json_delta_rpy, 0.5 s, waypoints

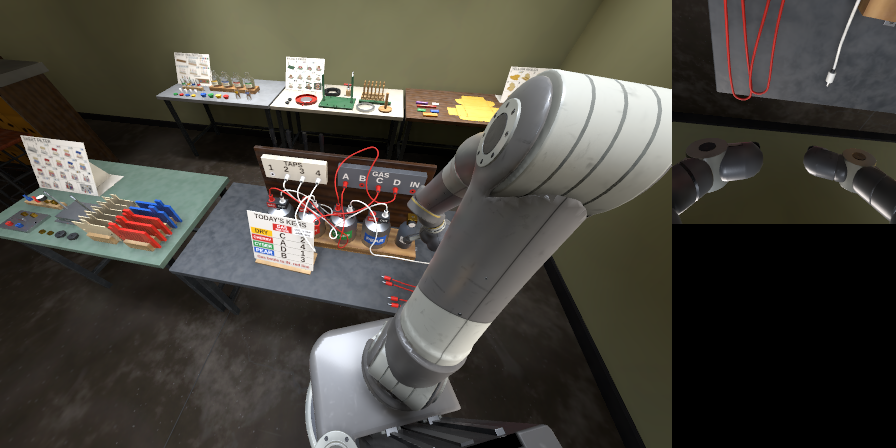R 353 -305 1064, -7 -47 -88, 97 -24 4, 28, tips 0 -27 158, 30 125 157, 0 24 160, -30 123 159. Base. Camera 15 142 1729, 62 -12 -77, -19 -98 0

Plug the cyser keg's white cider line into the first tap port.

{"arm": {"position": {"x": 81.2, "y": -95.9, "z": -148.2}, "rotation": {"roll": -1.9, "pitch": 0.9, "yaw": 4.2}, "thumb": {"thumb_x": 0.0, "thumb_y": -0.3, "thumb_z": 0.2}, "index": {"index_x": 0.0, "index_y": -0.5, "index_z": -0.1}, "middle": {"middle_x": 0.0, "middle_y": 0.0, "middle_z": 0.1}, "ring": {"ring_x": 0.0, "ring_y": 2.3, "ring_z": -2.2}}, "base": {"forward": -0.1, "left": 0.0, "turn_left": 0.0}}
